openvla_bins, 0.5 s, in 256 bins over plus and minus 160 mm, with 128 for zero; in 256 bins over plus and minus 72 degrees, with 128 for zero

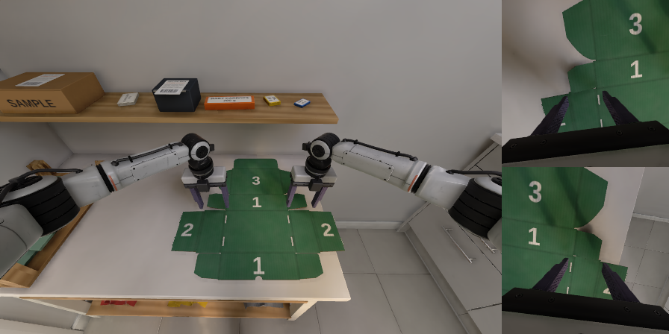R 184 132 668, -6 72 69, 100 3 5, 83. L -134 135 666, 6 73 68, 100 -5 -3, 84. Base. Head 0 44. Camera 1375, 0 -72 -69

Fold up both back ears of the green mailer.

125 131 161 128 128 128 165 130 131 161 128 128 128 167 128 128 128 128 128
